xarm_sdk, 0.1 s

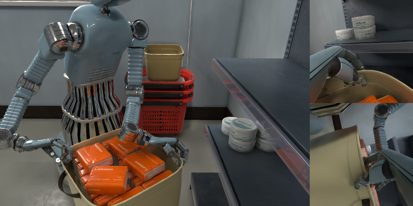R 278 -311 368, 65 0 -76, 28 93 24, 0, tips 18 81 126, 26 94 128, 6 96 127, -11 98 122, -28 93 106. L 623 27 375, 55 -8 -83, -32 -94 -13, 0, tips 14 -82 125, 24 -96 127, 6 -95 128, -11 -94 122, -28 -95 106. Camera 1096 -599 1004, -64 64 -42, 71 71 1
right.set_servo_cartesian([278.0, -311.2, 368.4, 162.2, 37.2, 152.0])
right.set_gripper_position(0)
right.move_thumb(18.1, 80.9, 125.9)
right.move_index(26.2, 94.3, 128.1)
right.move_middle(6.0, 96.3, 127.3)
right.move_ring(-11.2, 98.0, 122.0)
right.move_little(-27.7, 92.7, 106.2)
left.set_servo_cartesian([622.8, 27.0, 375.1, -171.4, -32.6, -23.7])
left.set_gripper_position(0)
left.move_thumb(14.4, -82.4, 125.2)
left.move_index(24.1, -95.6, 127.4)
left.move_middle(5.7, -95.2, 127.8)
left.move_ring(-10.9, -94.1, 122.5)
left.move_little(-28.1, -94.6, 106.4)

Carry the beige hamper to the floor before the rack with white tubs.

right.set_servo_cartesian([276.4, -311.8, 364.9, 162.0, 37.5, 151.8])
right.move_thumb(18.3, 99.9, 117.6)
right.move_index(22.9, 83.0, 123.2)
right.move_middle(5.7, 90.0, 124.3)
right.move_ring(-11.2, 96.3, 121.4)
right.move_little(-27.0, 93.3, 105.5)
left.set_servo_cartesian([621.6, 27.1, 372.5, -171.2, -32.8, -23.8])
left.move_thumb(18.4, -99.2, 117.4)
left.move_index(22.7, -86.0, 123.2)
left.move_middle(6.0, -88.8, 124.4)
left.move_ring(-10.9, -91.1, 121.3)
left.move_little(-27.8, -94.7, 106.4)
